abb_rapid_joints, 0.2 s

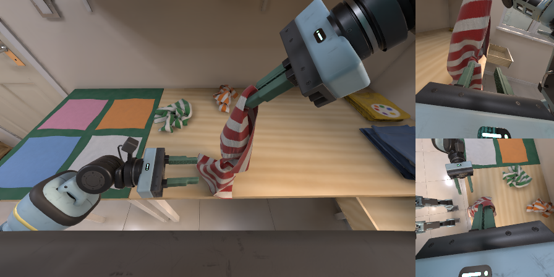R joints 128 47 -65 125 108 -75 -11, 393 -79 1161, 20 57 -79, 96 2 27, 2. L joints 44 48 -37 137 95 -37 -39, 346 37 978, 10 -99 -14, -99 -11 1, 45. Torso joints 407. Base. Head 0 52. Camera 189 0 1306, 62 0 -78, 0 -100 0
T_ROB_R: MoveAbsJ [128.1,46.9,-65.0,125.5,107.9,-75.1,-11.3], vmax, fine, tool0;
T_ROB_R: g_MoveTo 1.9;
T_ROB_L: MoveAbsJ [43.8,47.5,-36.8,136.5,94.8,-36.6,-39.3], vmax, fine, tool0;
T_ROB_L: g_MoveTo 44.6;
Set_torso [407.5];
Set_base [0.0,0.0,0.0];
Set_head [0.0,51.5];

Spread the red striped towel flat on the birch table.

T_ROB_R: MoveAbsJ [128.0,47.0,-65.0,125.4,107.9,-75.1,-11.4], vmax, fine, tool0;
T_ROB_R: g_MoveTo 0.0;
T_ROB_L: MoveAbsJ [44.5,46.2,-38.2,136.6,92.1,-36.5,-37.4], vmax, fine, tool0;
T_ROB_L: g_MoveTo 40.6;
